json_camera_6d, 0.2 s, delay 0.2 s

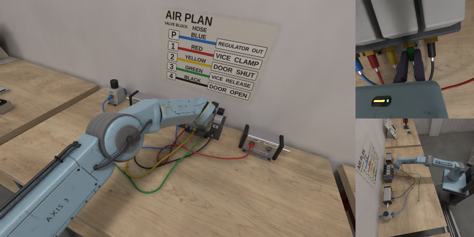R 124 52 797, 23 42 88, 91 23 -35, 13. Base. Camera 571, 8 -79 -60
{"arm": {"position": [0.124, 0.052, 0.797], "rotation": [0.350, -0.876, 0.333, 0.909, 0.232, -0.346], "gripper": 0.013}, "base": [0.000, 0.000, 0.000]}

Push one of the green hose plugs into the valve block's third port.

{"arm": {"position": [0.104, 0.033, 0.755], "rotation": [0.319, -0.886, 0.337, 0.926, 0.215, -0.311], "gripper": 0.024}, "base": [0.000, 0.000, 0.000]}
